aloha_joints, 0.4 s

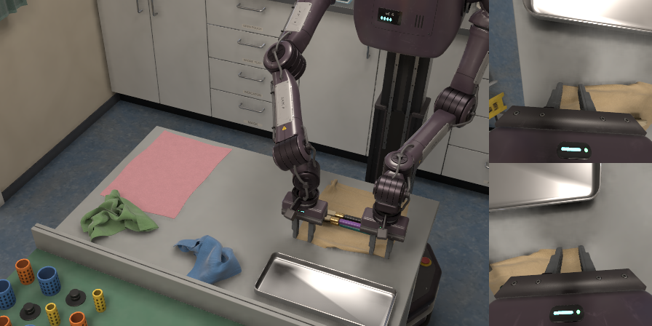R joints 55 10 -70 40 -69 -31 108, 554 -103 862, 0 0 -100, 0 -100 0, 31. L joints 18 -7 -16 66 18 -85 1, 530 100 862, 0 0 -100, 4 -100 0, 30. Torso joints 900. Base. Camera 1717 273 2069, -71 -33 -62, -42 91 -1
[0.319, -0.125, -0.271, 1.145, 0.322, -1.477, 0.018, 0.27, 0.960, 0.171, -1.215, 0.703, -1.201, -0.537, 1.893, 0.28, 0.900, 0.000, 0.000, 0.000]

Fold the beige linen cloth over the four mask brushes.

[0.318, -0.131, -0.263, 1.130, 0.331, -1.462, 0.028, 0.27, 0.955, 0.165, -1.218, 0.687, -1.186, -0.533, 1.879, 0.28, 0.900, 0.000, 0.000, 0.000]
